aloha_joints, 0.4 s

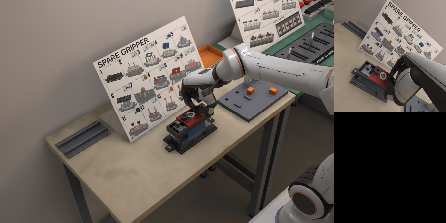R joints -1 -22 127 -11 44 -12, 507 29 91, 1 0 -100, 100 2 1, 8, tips 23 44 155, 26 84 157, 9 63 99, -14 58 88, -30 58 79. Torso joints 345. Base. Camera -169 690 942, 58 -46 -67, -65 -76 -4
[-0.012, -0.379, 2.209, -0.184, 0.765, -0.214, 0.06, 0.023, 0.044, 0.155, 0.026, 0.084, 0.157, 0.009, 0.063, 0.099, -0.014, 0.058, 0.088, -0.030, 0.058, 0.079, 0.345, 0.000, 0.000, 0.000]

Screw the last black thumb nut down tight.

[-0.013, -0.379, 2.209, -0.189, 0.766, -0.209, 0.10, 0.015, 0.042, 0.155, 0.033, 0.089, 0.157, 0.009, 0.063, 0.099, -0.014, 0.058, 0.087, -0.030, 0.058, 0.079, 0.345, 0.000, 0.000, 0.000]
